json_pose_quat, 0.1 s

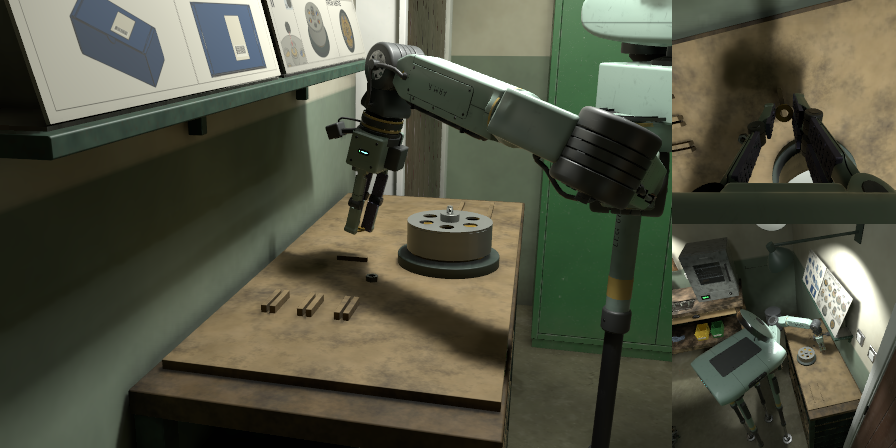R 634 -122 940, 18 -17 -97, -71 -71 -1, 22. Camera 996 931 1244, -29 -92 -27, -95 30 -1
{"arm": {"position": [0.634, -0.122, 0.940], "rotation": [0.045, 0.917, -0.379, 0.116], "gripper": 0.022}}

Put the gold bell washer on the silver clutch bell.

{"arm": {"position": [0.598, -0.108, 0.968], "rotation": [0.045, 0.917, -0.379, 0.115], "gripper": 0.014}}
